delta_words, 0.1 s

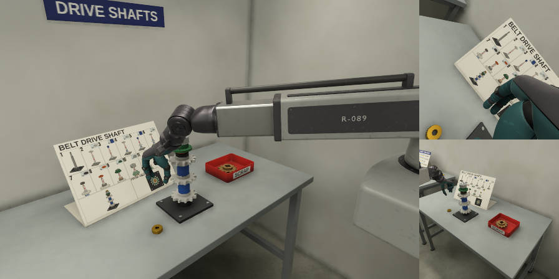R -168 369 705, 4 99 10, -87 -1 50, 46, tips 15 16 122, 24 77 123, 6 77 123, -8 31 78, -18 32 70. Base. Camera 560, 0 33 94, 100 1 0

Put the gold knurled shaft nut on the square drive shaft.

R left 7 down 58 near 15 tipaway 0 open 1t500500500i500501500m500501500r500500500l500500500 B500500500
